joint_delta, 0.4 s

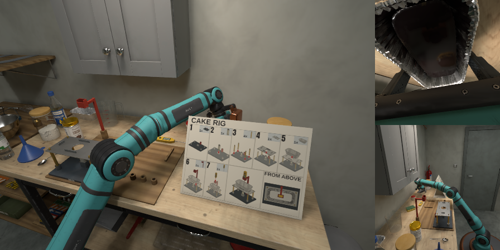R joints 37 37 51 -28 87 82, 767 -661 44, -23 -41 -88, 88 -48 0, 104. Base. Camera -114 -593 611, 86 14 -49, 14 -99 -5

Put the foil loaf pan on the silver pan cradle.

R500501498500502499491 B500500500
